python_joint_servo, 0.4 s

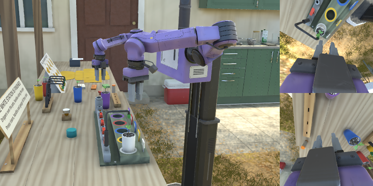R joints 129 88 44 119 -62 -99 -45, 409 -391 154, 1 1 -100, 96 27 1, 35. L joints 151 62 26 105 -39 -95 -20, 473 376 259, 0 0 -100, -96 -27 0, 26. Torso joints 837. Base. Camera 917 1480 626, -37 -89 -28, -92 38 2
right.servo_j([2.255, 1.536, 0.761, 2.074, -1.076, -1.733, -0.786])
right.gripper.move(0.035)
left.servo_j([2.644, 1.086, 0.460, 1.832, -0.681, -1.654, -0.354])
left.gripper.move(0.026)
torso.move(0.837)
base.move(0.000, 0.000, 0.000)

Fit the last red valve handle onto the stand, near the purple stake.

right.servo_j([2.259, 1.822, 0.722, 1.878, -1.235, -1.749, -1.317])
left.servo_j([2.642, 1.084, 0.461, 1.831, -0.682, -1.653, -0.354])
